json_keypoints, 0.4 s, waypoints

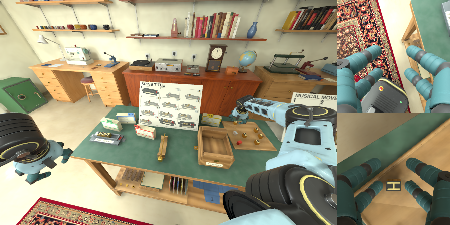R 395 -762 43, 16 -45 -88, -94 -33 0, 32, tips 19 -24 131, 19 24 131, -19 24 131, -19 -24 131. L 477 195 221, 39 26 -88, 55 -84 0, 32, tips 19 24 131, 19 -24 131, -19 -24 131, -19 24 131. Base. Head -30 39. Camera 127 -45 581, 67 -39 -63, -50 -86 0
{"right": {"points": [375.9, -709.0, 148.4, 419.7, -753.7, 42.7, 370.4, -771.1, 42.5], "thumb": [18.6, -24.5, 131.2], "index": [18.6, 24.0, 131.2], "middle": [-18.6, 24.0, 130.8], "ring": [-18.6, -24.0, 130.7]}, "left": {"points": [429.5, 163.3, 326.4, 490.9, 172.9, 220.5, 462.3, 216.4, 220.7], "thumb": [18.6, 24.3, 131.3], "index": [18.6, -24.0, 131.1], "middle": [-18.6, -24.2, 131.0], "ring": [-18.6, 24.2, 131.2]}, "base": [0.0, 0.0, 0.000], "head": [-0.527, 0.676]}

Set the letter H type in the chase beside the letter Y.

{"right": {"points": [375.8, -709.0, 146.0, 419.8, -753.8, 40.4, 370.3, -771.2, 40.2], "thumb": [18.6, -24.7, 131.1], "index": [18.6, 24.3, 130.3], "middle": [-18.6, 23.6, 130.9], "ring": [-18.6, -24.1, 130.7]}, "left": {"points": [429.2, 163.3, 326.5, 490.5, 173.1, 220.6, 462.2, 216.3, 220.8], "index": [18.6, -23.6, 131.1], "middle": [-18.6, -24.5, 130.9], "ring": [-18.6, 24.2, 131.1]}, "base": [0.1, 0.1, 0.000]}
